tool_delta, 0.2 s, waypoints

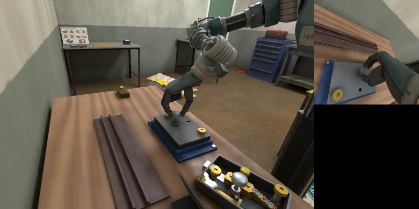R 75 270 486, 0 100 0, -100 0 6, 22, tips 15 28 124, 24 65 125, 6 65 125, -10 43 56, -22 42 51. Base. Camera 361, 2 45 89, 100 -4 0

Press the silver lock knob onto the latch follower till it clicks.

R500500499500500500485t504530488i497484495m499487494r500500500l501499500 B500500500
